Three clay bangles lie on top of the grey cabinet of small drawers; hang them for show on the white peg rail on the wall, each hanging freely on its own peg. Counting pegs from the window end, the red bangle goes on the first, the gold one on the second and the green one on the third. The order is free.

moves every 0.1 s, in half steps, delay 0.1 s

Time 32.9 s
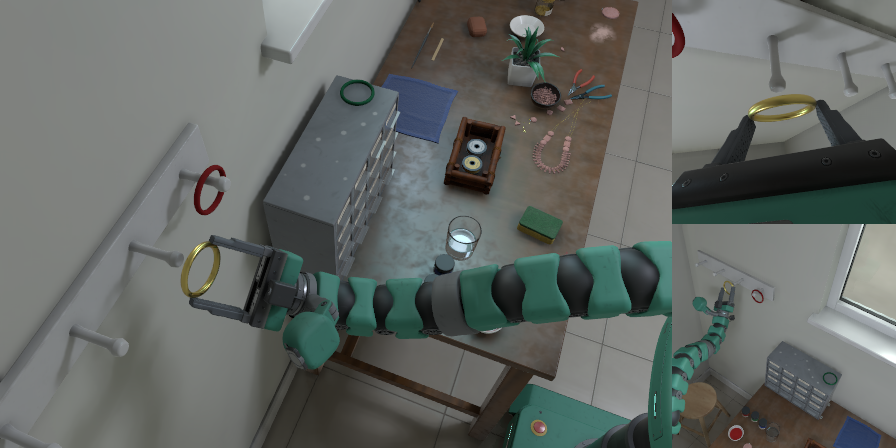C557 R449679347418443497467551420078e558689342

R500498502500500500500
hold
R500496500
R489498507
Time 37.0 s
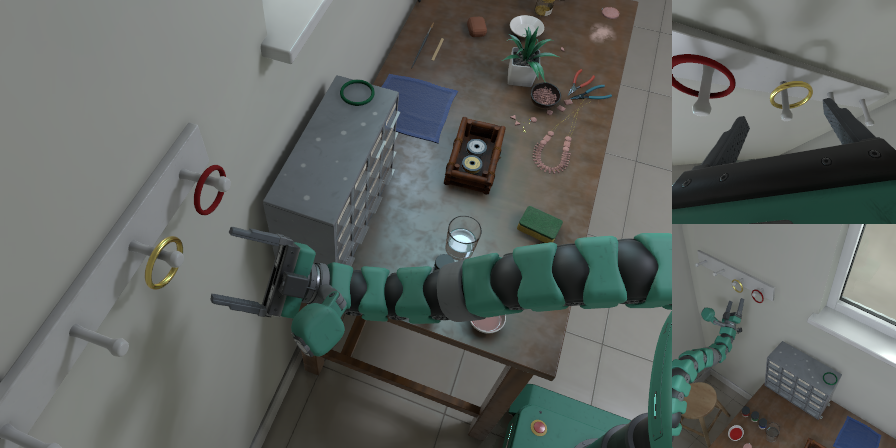C557 R453697360410456500470561426095e560692348

R547530571497518466500
R547530573491520465500
R544530577485520467500
R545528579483520467500
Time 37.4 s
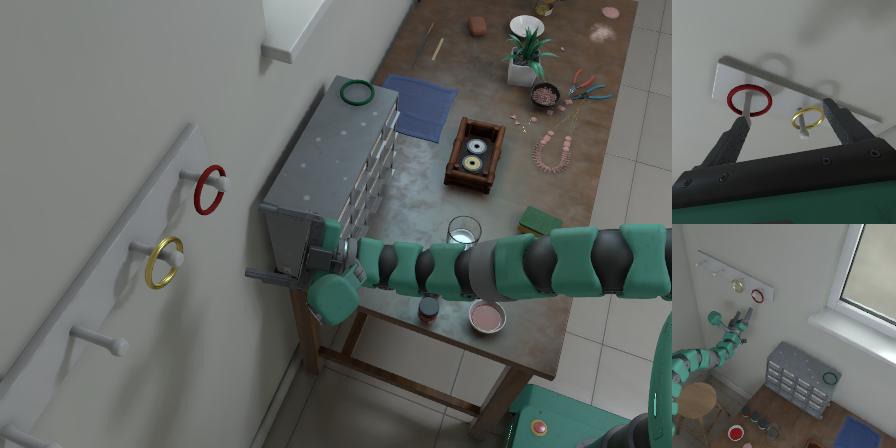C557 R462704375403479513476565428095e568680347

R546530585480520470500
R546526585479522472500
R545528590475522475500
R546526591474522478500
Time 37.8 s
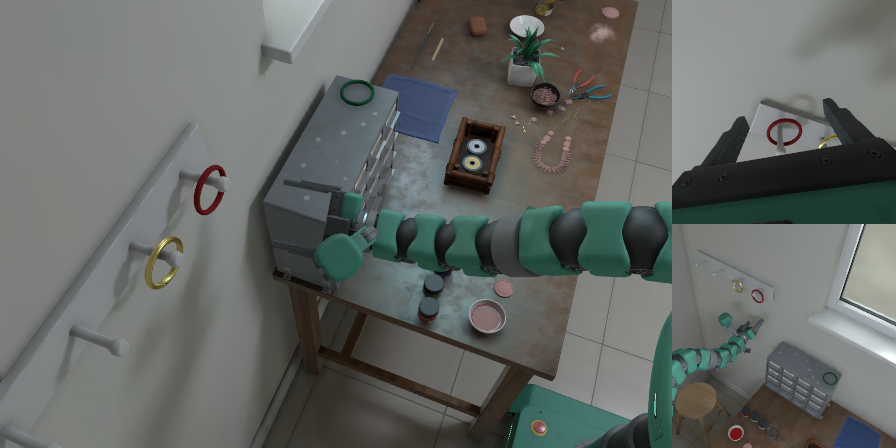C557 R472710393404502528479559422095e575670351

R546524593472522480500
R546522593472522480500
R547524597471522483500
R546526598471522485497
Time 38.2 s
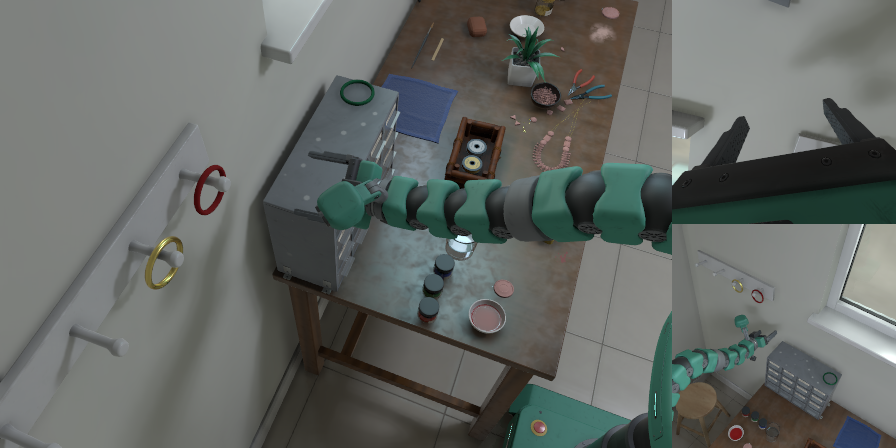C557 R481716413411522540473546415095e581664361

R547526597471522485500
R549524597472522487500
R550522599470524489500
R550524599470524489500
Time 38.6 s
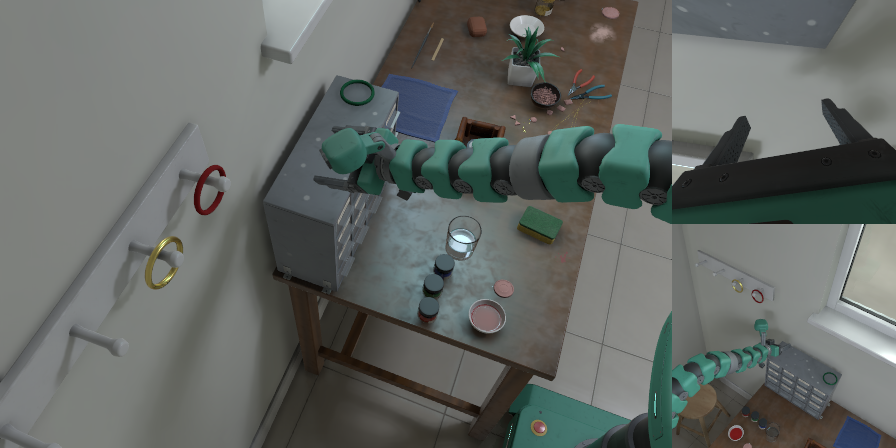C557 R491722433421540547464531412092e585660375

R550528601471524491500
R551526603471524493500
R549530603471522493500
R545528602474522494500
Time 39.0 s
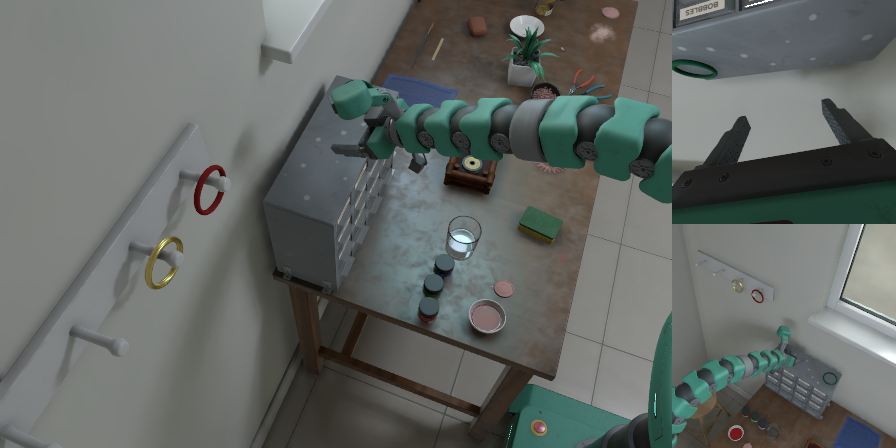C557 R501728455432555549450515415092e588661389

R541530603476522496500
R534536603479522497500
R531542604483520498500
R524542601487518499500
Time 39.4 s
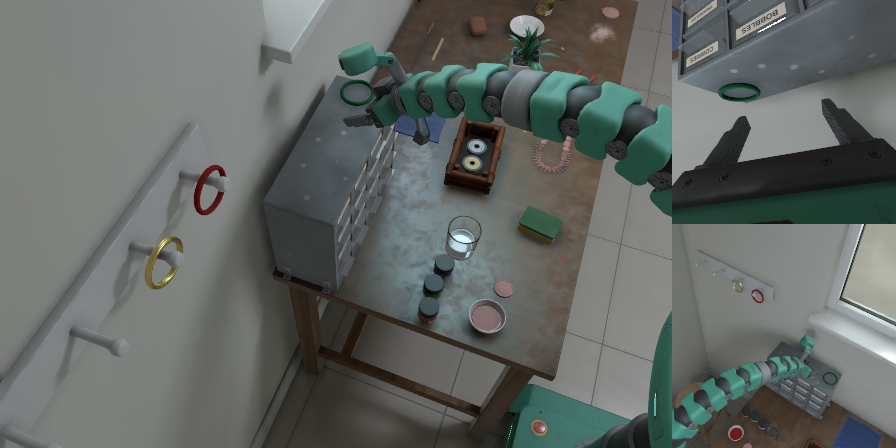C557 R508736477442566548437502422092e588668405

R513538590496514501500
R504536573502510501500
R501526551504508501500
R500518533
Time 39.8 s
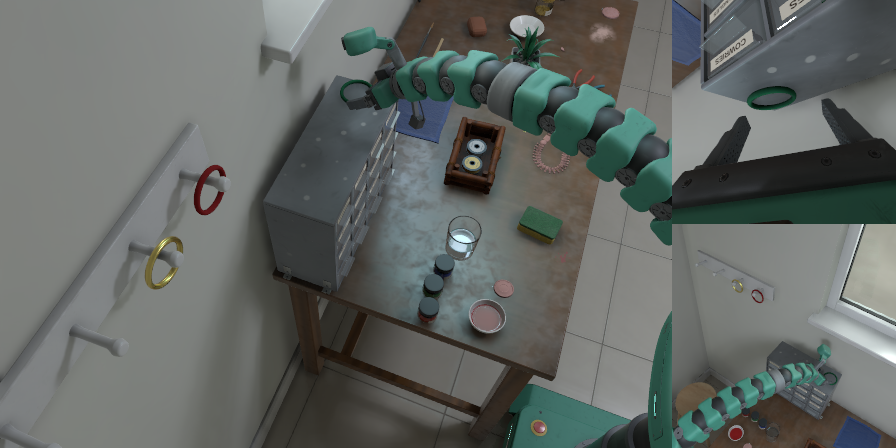C557 R511745495447568551430499428092e587681419

R498506515
hold
R502498500502500501500
R501496498
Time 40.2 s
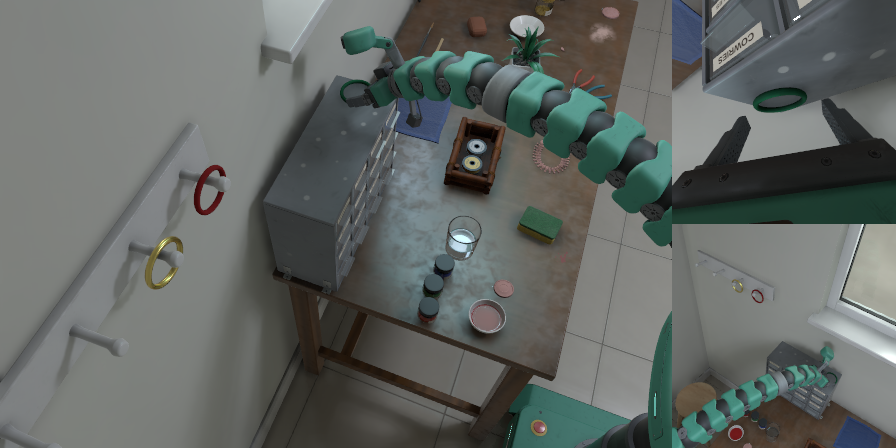C557 R510747498448567552429500429092e586686421

R500498500500500500497
R496502507500500500500
R491508515
R489514521500500500497
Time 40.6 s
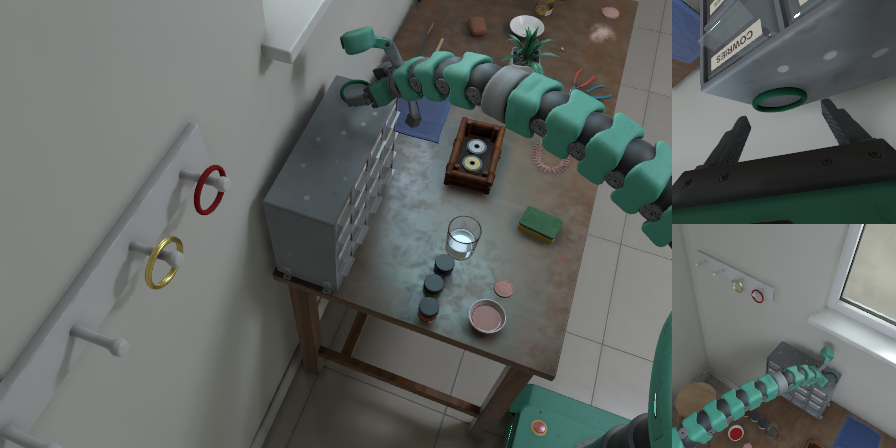C557 R510747499447567552429500429089e586687422

R487518522500500500497
R487512520
R489516513
R490506511
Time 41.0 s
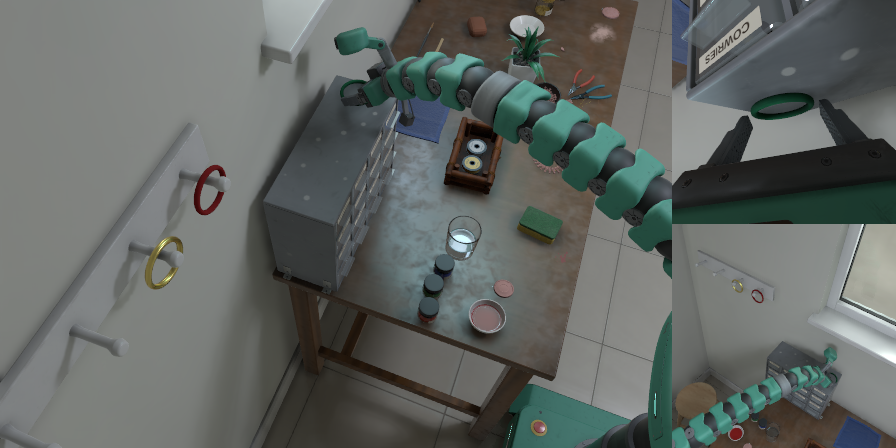C557 R507752503448568552429500429086e583696425

R497504505
hold
hold
R500496500500500502497
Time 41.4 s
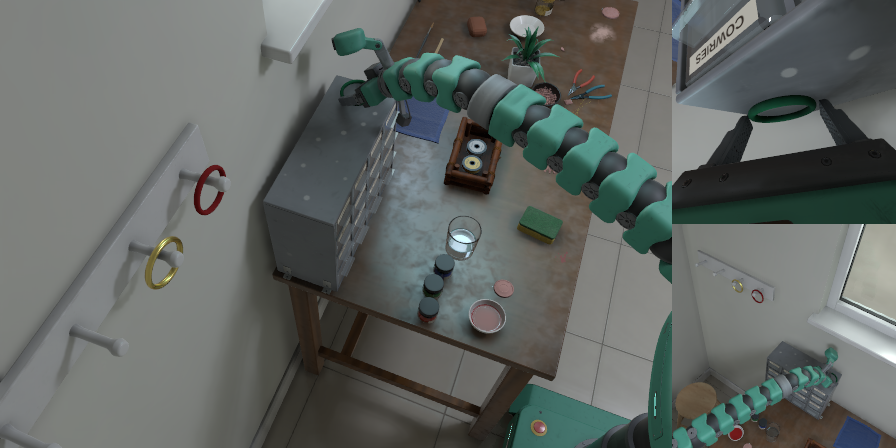C557 R506753504448567552429500429086e582700426

hold
R502496500500500500497
hold
R502496500500500500497
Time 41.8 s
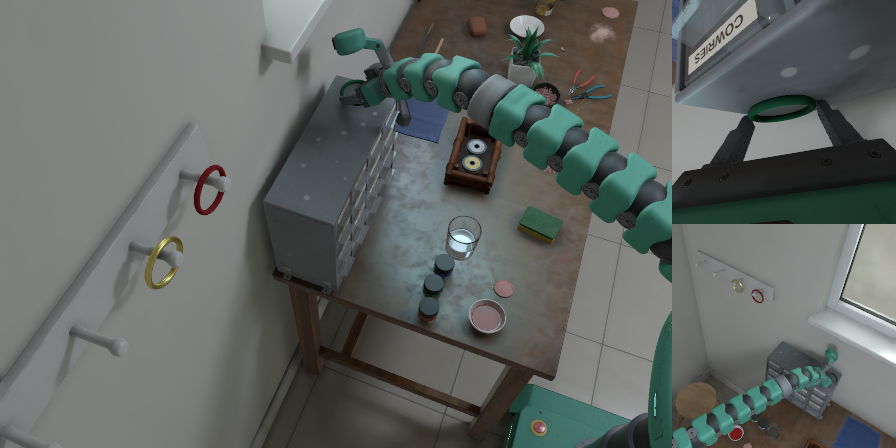C557 R506753504447567552429500429080e582700427

hold
R502498500500500500497
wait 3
R503488497
R505476497
R507458496
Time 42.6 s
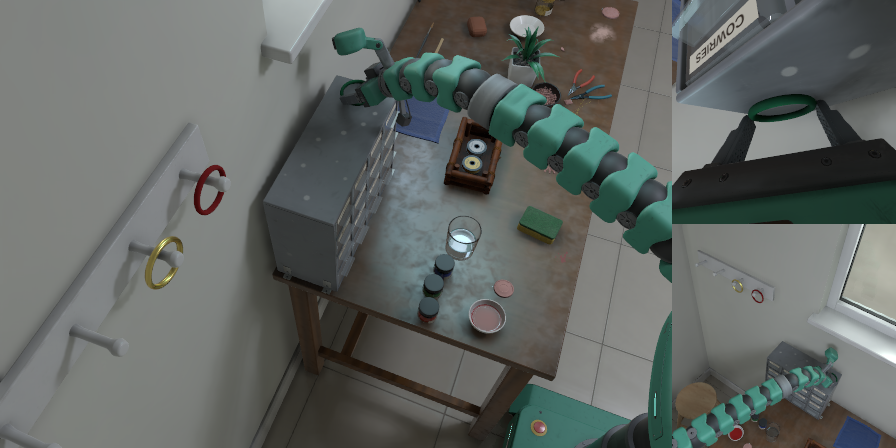C557 R506752504447567552429500429078e582699426

R511450495
R513448495
R513452495
R507472496
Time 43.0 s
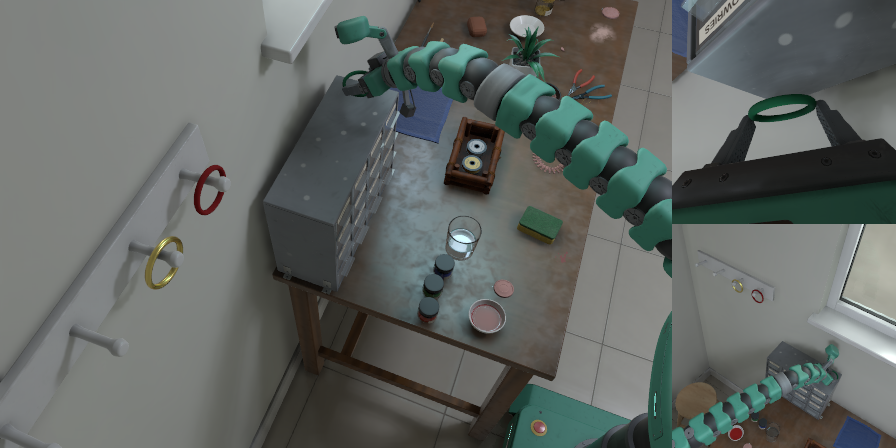C557 R508743503447567552429500429078e584692425

hold
hold
hold
R505486480500498498500
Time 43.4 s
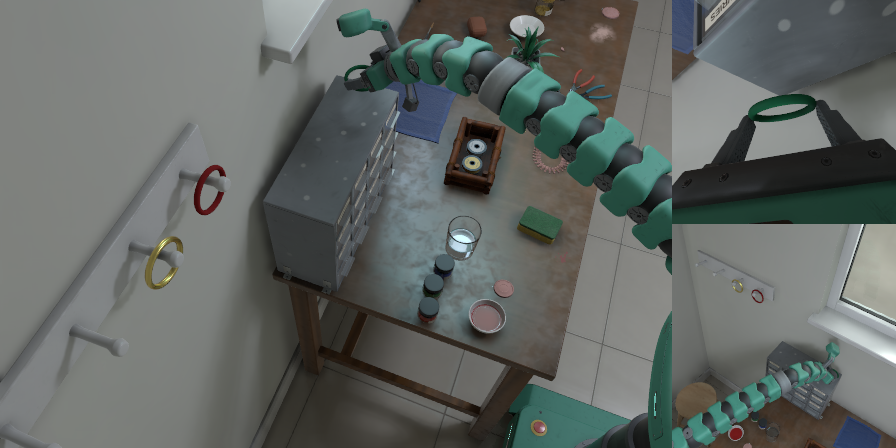C557 R508740503447567552429500429078e585690425

R507474461499496496500
R506458434497494495500
R505450420498492492500
R501448405500488492500
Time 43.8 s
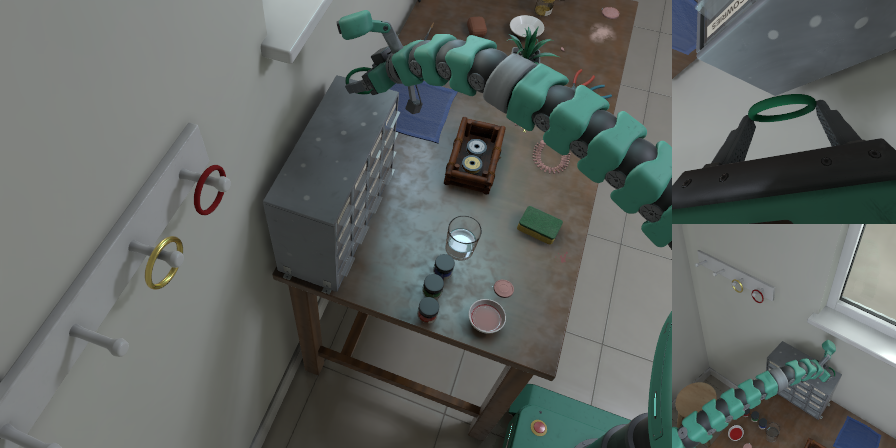C557 R509736496447569550431501427078e586681420

R495446398505484495500
R485446392509480496500
R481454391512478497500
R475456393516476498500
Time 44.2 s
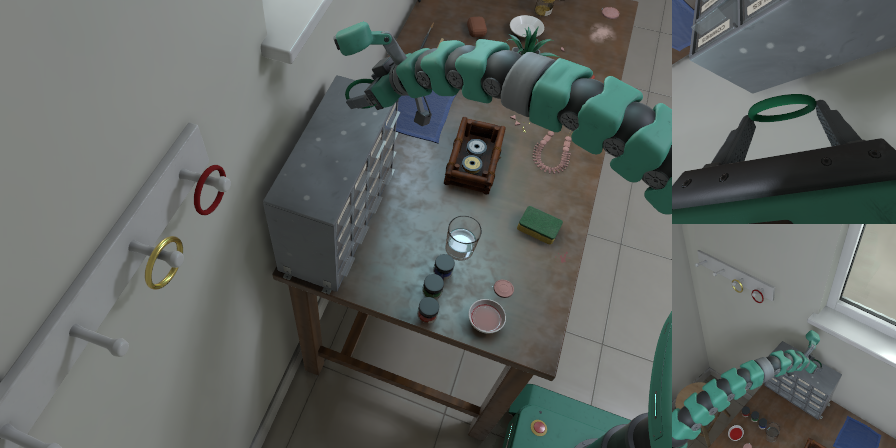C557 R508726475445569547440506420078e588664405

R468460391516476500500
R460462392517476502500
R458468393517476504500
R456468393520476505500
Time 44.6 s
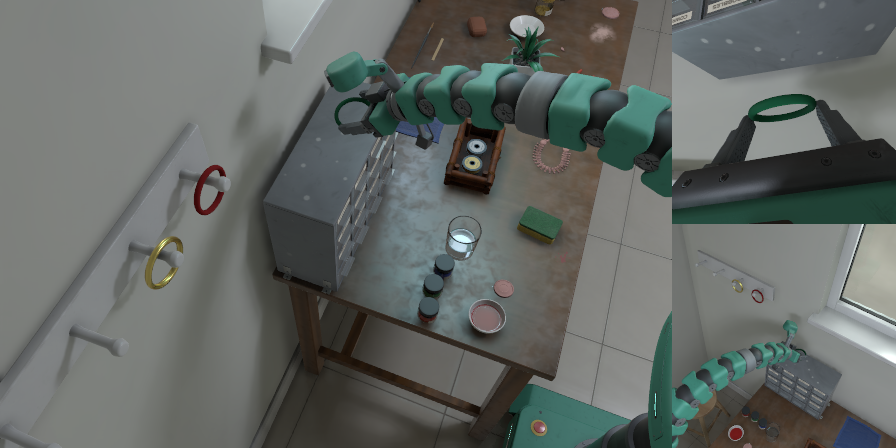C557 R501718453437563545454516413078e589655389

R454474394520476505500
R452472394522476505500
R454472392522476507500
R452472394521476509500
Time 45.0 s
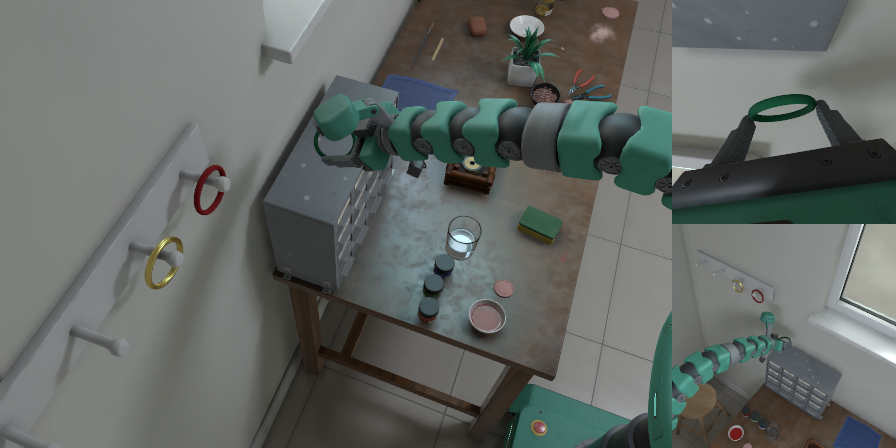C557 R492712430427554543469529410078e588651374

R452472394521476511500
R454474394521478511500
R454470392521478511500
R452468394522478513500
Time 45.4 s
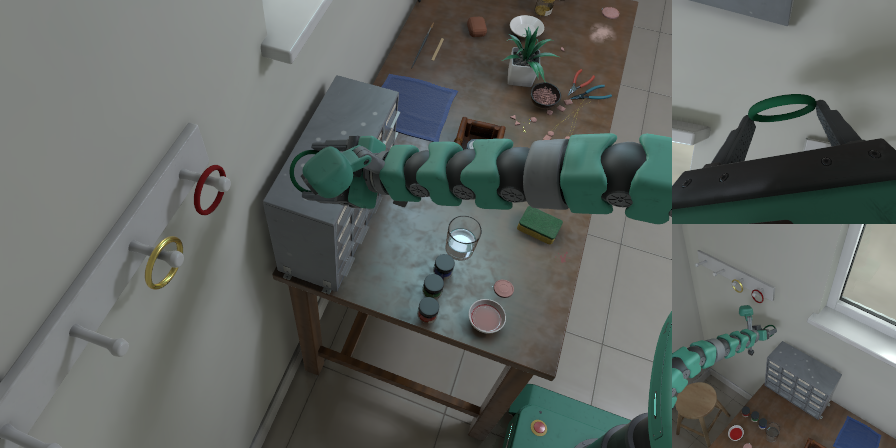C557 R482707408417542537481542411078e586651361

R454470394522478515500e483512442
R454470392523480517500e483514442
R456472393522480515500e481518443
R454470392523480517500e478524438
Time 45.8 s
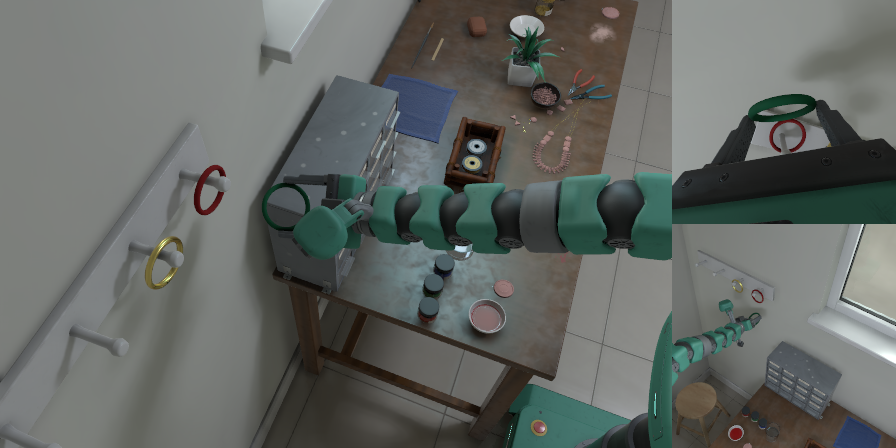C557 R472702386408527530489554417078e582653348

R454472394521482519500e478530438
R454470394520482522500e475534440
R456472392520482524500
R454468394519484526500
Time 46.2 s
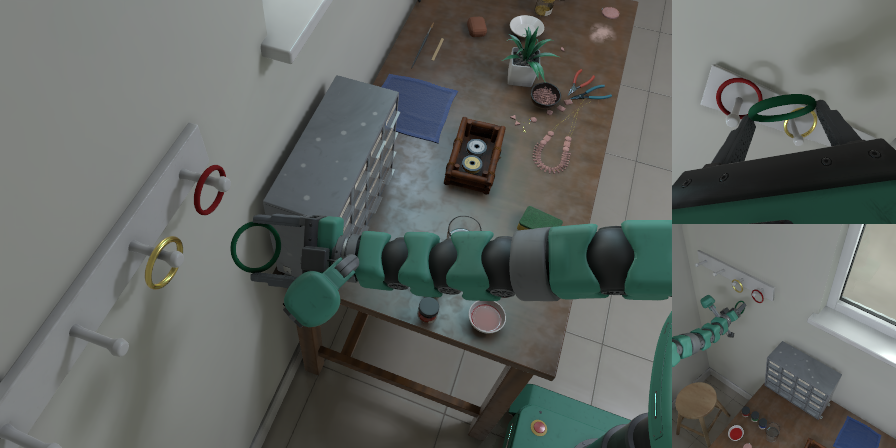C557 R462696363403511520492566425078e578659335

R452470394519486526500
R449466395516486529500
R448466400512486532500
R442464401508486533500
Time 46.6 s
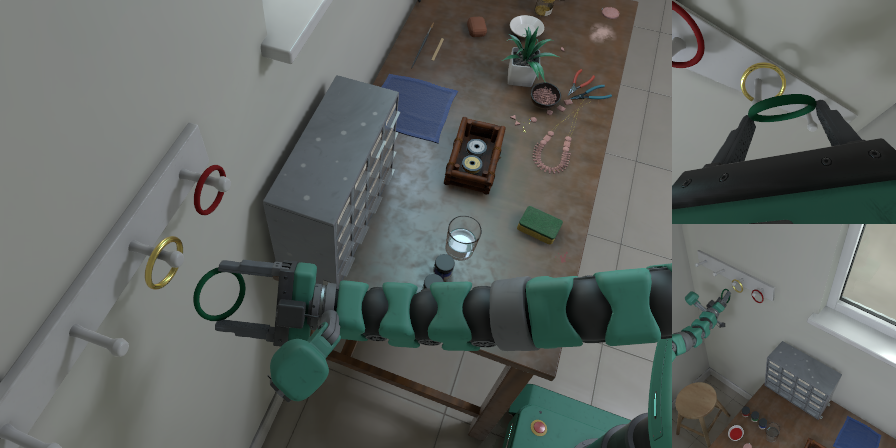C557 R452690340401491510486573434078e571669325

R443464405504486532500
R447466421498488532500
R456472441495490528500
R468480463495492522500
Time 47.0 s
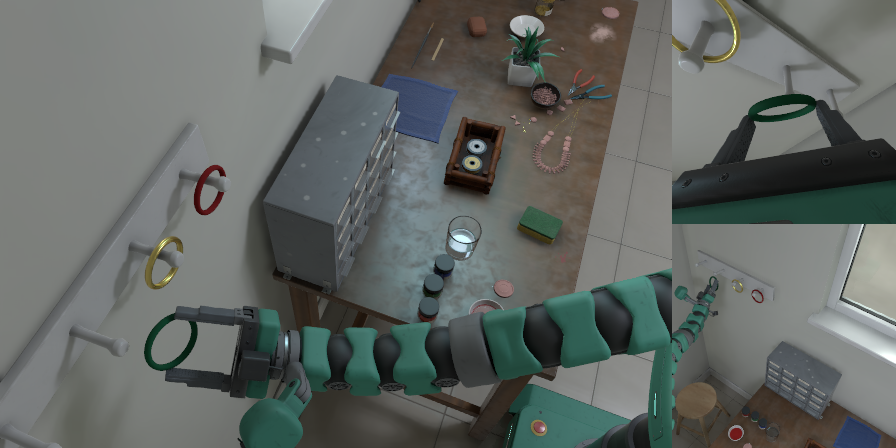C557 R440683321405468501476571434078e559682322

R479484481498494515500
R490488492
hold
hold
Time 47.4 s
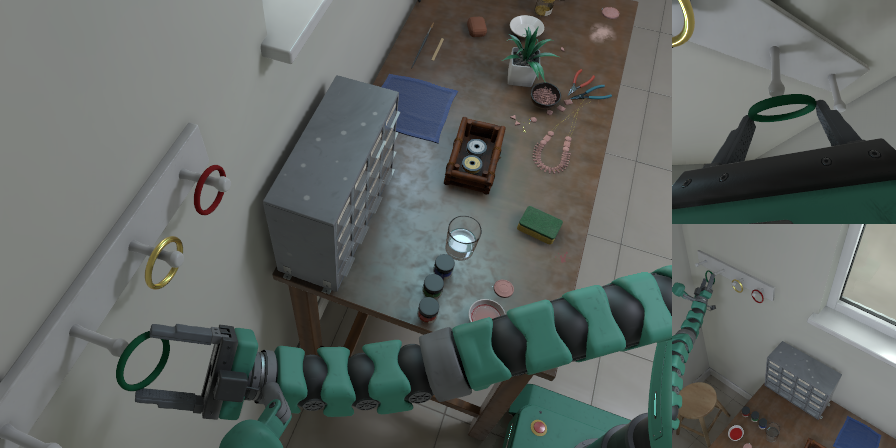C557 R434680315409459499471566431078e553692324

hold
hold
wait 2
R504496501
hold
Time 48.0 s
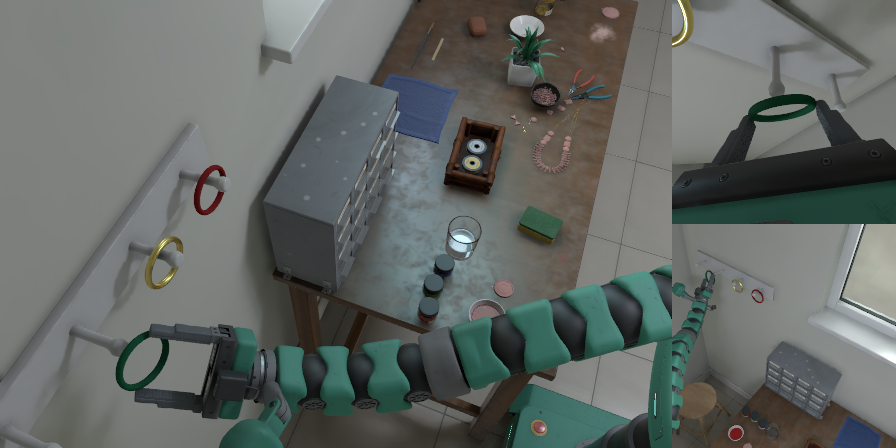C557 R434680315409458498471566431078e553692324

hold
hold
R489496505
R475494508
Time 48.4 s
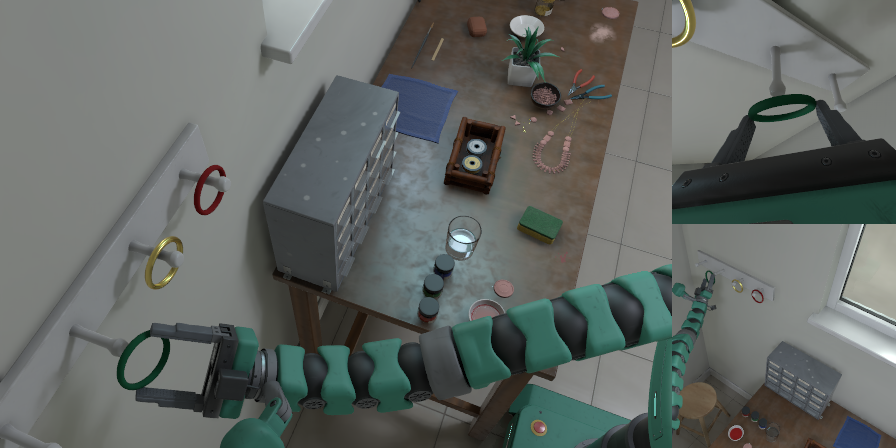C557 R434680315409458498471566431078e553692324

R460498514498500500500
R457504517
R459506519
R467518515
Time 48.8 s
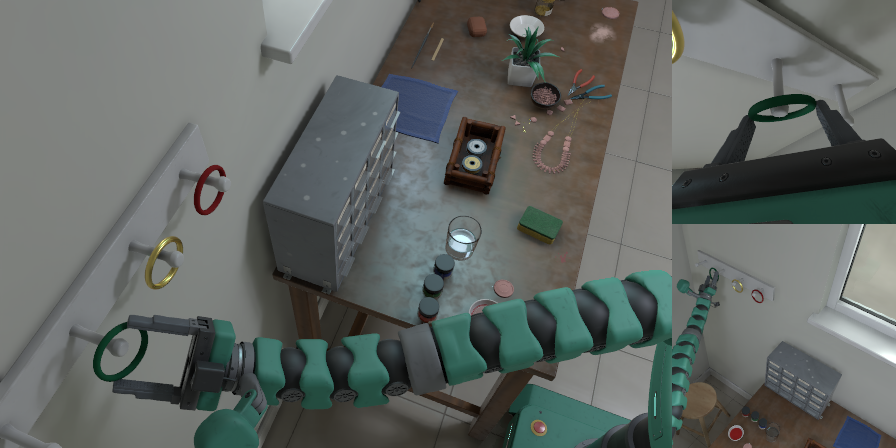C557 R426680319409458499471566431078e546700328

R480522509
R489524505
R499514502
R500512498
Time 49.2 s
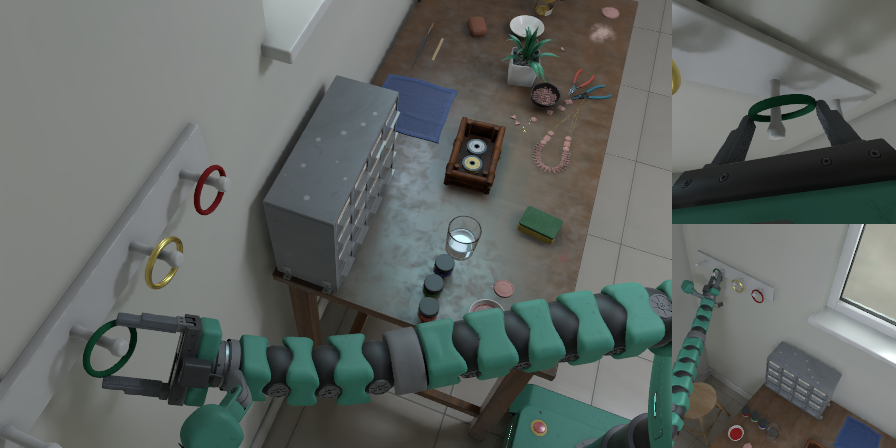C557 R422684321409458499470566431078e541711330

hold
hold
R501496498
hold
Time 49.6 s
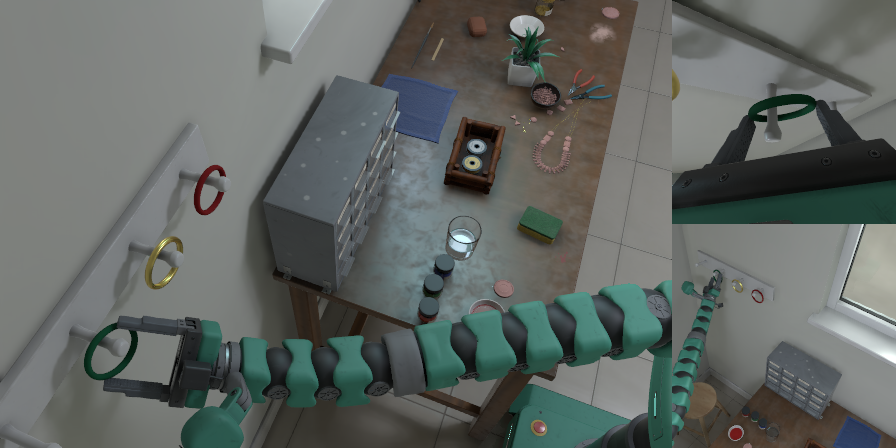C557 R421686321409458499471566431078e541713330

R501496498500500500517
hold
hold
hold
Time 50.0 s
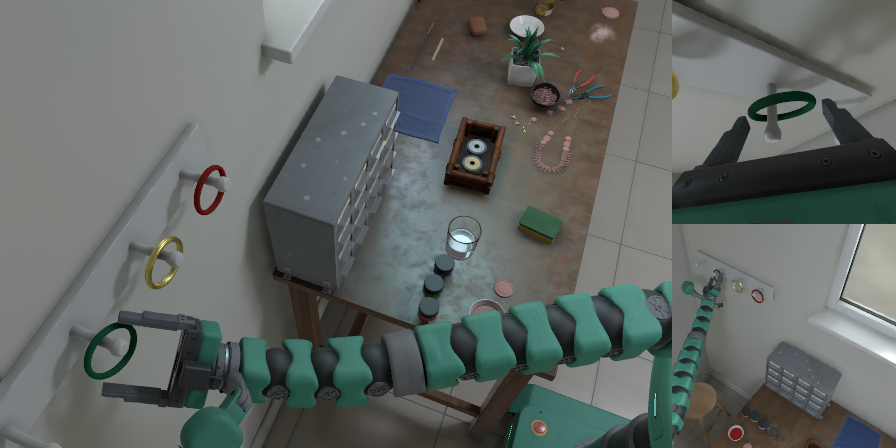C557 R421686321409458499471566431095e541713330

R504498499
R512502499
R524506498
R539512500
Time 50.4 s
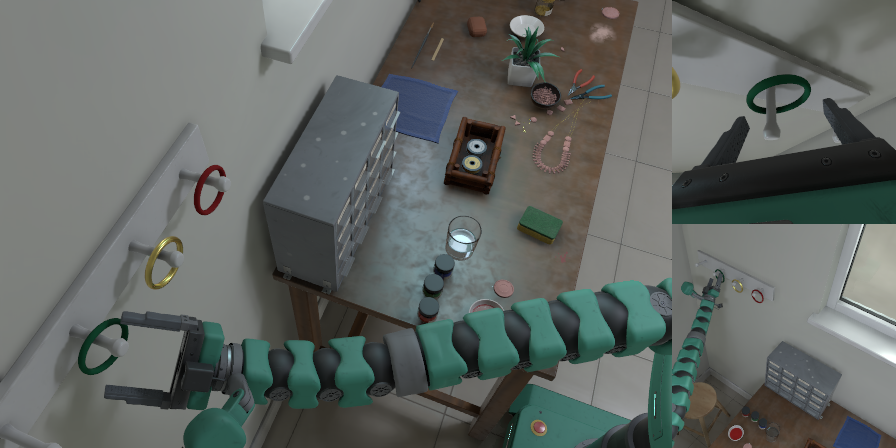C557 R423686320409458499471566431095e542711330

R549518498e537458501
R562522499e548464496
R568526499e551464483
R565526498e545468472
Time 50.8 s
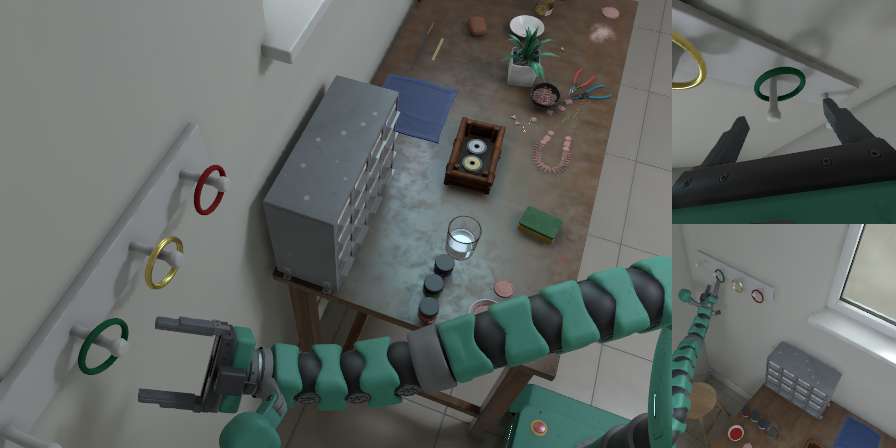C557 R434691320409458499471566431095e550702330

R556520500e540474469
R542514504e529482474
R531510500
R516502500
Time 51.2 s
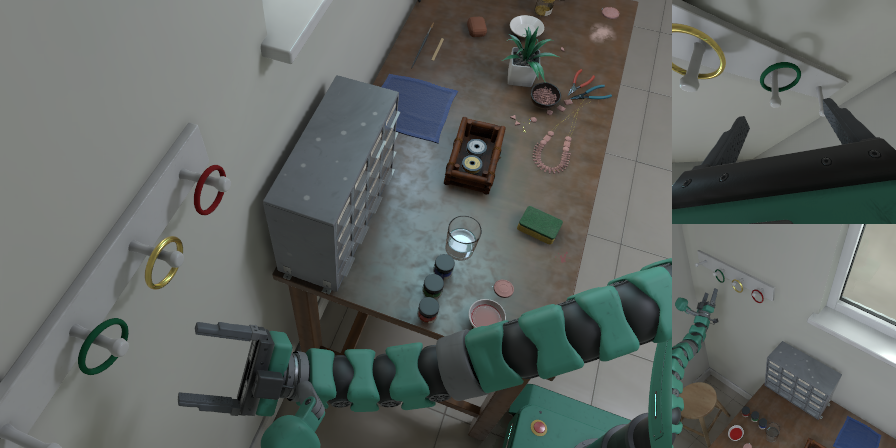C557 R445696320409458498471566431095e559697325

hold
hold
R501496498
hold
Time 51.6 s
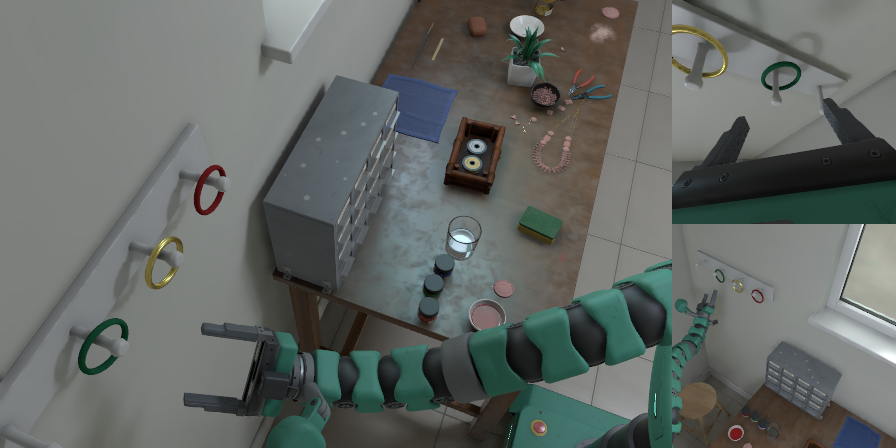C557 R446696320409458499471566431095e560696323

hold
hold
R501498498
hold
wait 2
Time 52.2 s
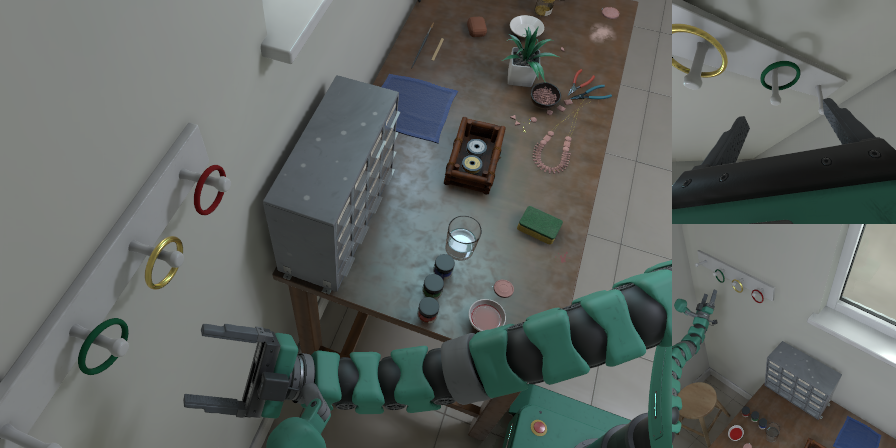C557 R446696320409458499471566431095e560696323

hold
hold
hold
hold
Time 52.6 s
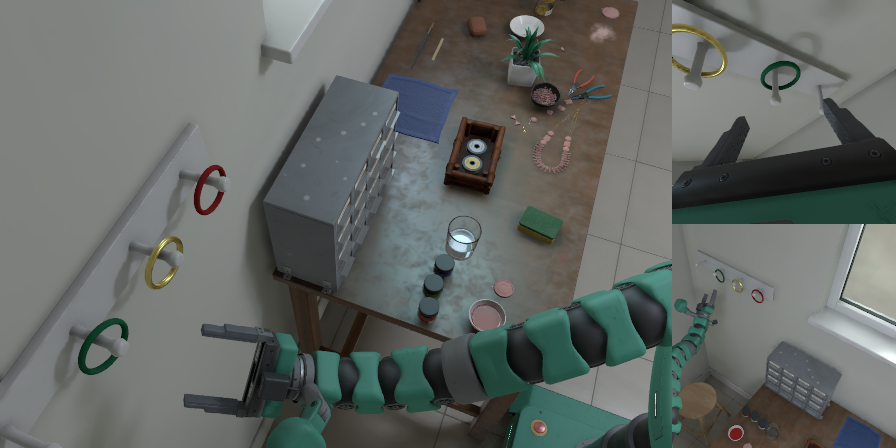C557 R446696320409458499471566431095e560696323

hold
hold
hold
hold
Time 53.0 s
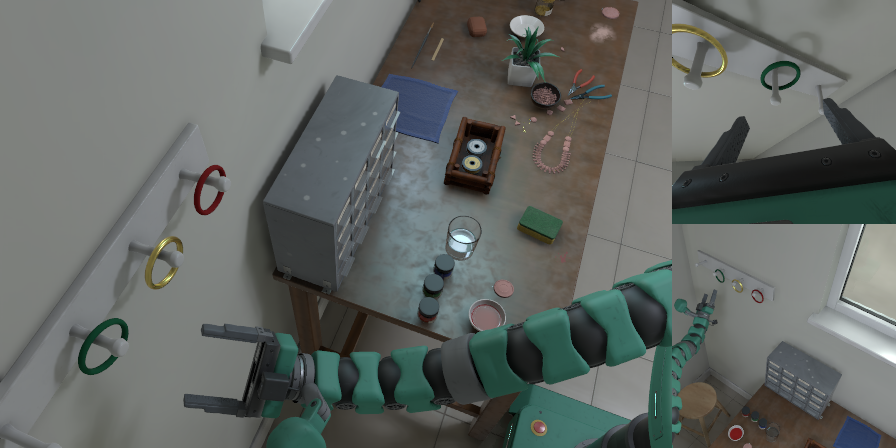C557 R446696320409458499471566431095e560696323

done
